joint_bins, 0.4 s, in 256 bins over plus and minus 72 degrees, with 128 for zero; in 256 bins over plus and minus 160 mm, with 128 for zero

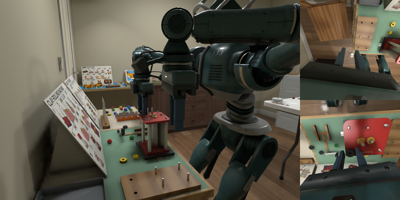R joints 99 12 -96 90 -81 86 -113, 438 16 160, 0 0 -100, -18 98 0, 33. L joints 126 63 -120 96 -74 91 19, 454 371 227, 0 0 -100, -17 -99 0, 29. Torso joints 366. Base. Camera 633 746 372, -29 -93 -22, -95 30 -1

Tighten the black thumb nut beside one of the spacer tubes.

125 128 132 128 125 131 50 76 128 128 128 128 128 128 128 66 128 128 128 128
